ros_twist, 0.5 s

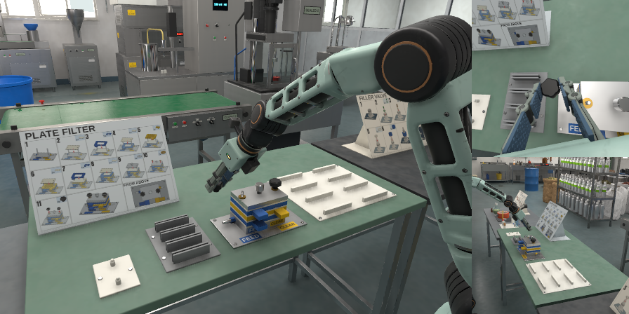R 649 84 154, 59 11 -80, 18 -98 -1, 34. Base. Camera -54 510 577, 76 -52 -39, -56 -83 2

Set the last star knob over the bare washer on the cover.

twist: {linear: {x: -0.054, y: -0.125, z: 0.014}, angular: {x: 0.01, y: 0.00, z: -0.22}}
gripper: {position: 0.000}
cmd_vel: {linear: {x: 0.000, y: 0.000}, angular: {z: 0.000}}
